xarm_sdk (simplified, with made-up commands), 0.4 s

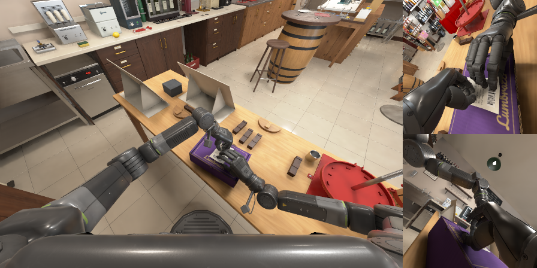R 349 -91 913, 64 59 -50, 37 34 87, 30, tips 15 24 123, 21 69 126, 4 69 125, -13 70 122, -28 71 110. L 421 -101 899, 1 4 -100, -1 100 4, 3, tips 15 -37 124, 21 -56 125, 4 -55 125, -13 -58 122, -28 -59 109. Base. Head 0 52. Camera 66 -1 1464, 62 0 -78, 0 -100 0
right.set_servo_cartesian([348.9, -91.5, 912.6, 119.8, -0.1, 132.7])
right.set_gripper_position(267)
right.move_thumb(15.4, 24.1, 122.8)
right.move_index(21.1, 69.2, 125.7)
right.move_middle(3.6, 69.4, 125.4)
right.move_ring(-12.6, 69.8, 121.7)
right.move_little(-27.9, 71.3, 109.5)
left.set_servo_cartesian([420.7, -100.7, 899.2, 177.5, 0.4, -179.2])
left.set_gripper_position(29)
left.move_thumb(15.2, -37.2, 124.2)
left.move_index(20.7, -55.6, 124.8)
left.move_middle(3.6, -55.5, 124.9)
left.move_ring(-12.7, -57.6, 122.0)
left.move_little(-27.7, -59.2, 109.3)
base.move(0.0, 0.0, 0.0)
head.move(0.0, 51.6)

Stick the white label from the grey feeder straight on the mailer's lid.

right.set_servo_cartesian([347.9, -93.2, 914.0, 120.2, 0.0, 132.7])
right.set_gripper_position(367)
right.move_thumb(12.4, 13.1, 124.8)
right.move_index(21.1, 69.8, 126.3)
right.move_middle(3.6, 69.3, 125.4)
right.move_ring(-12.6, 69.9, 121.7)
right.move_little(-27.8, 71.5, 109.5)
left.set_servo_cartesian([421.0, -98.8, 893.8, 176.9, 0.1, -179.1])
left.set_gripper_position(75)
left.move_thumb(15.2, -36.7, 124.1)
left.move_index(21.7, -61.7, 126.8)
left.move_middle(3.6, -58.7, 126.6)
left.move_little(-27.8, -59.3, 109.3)
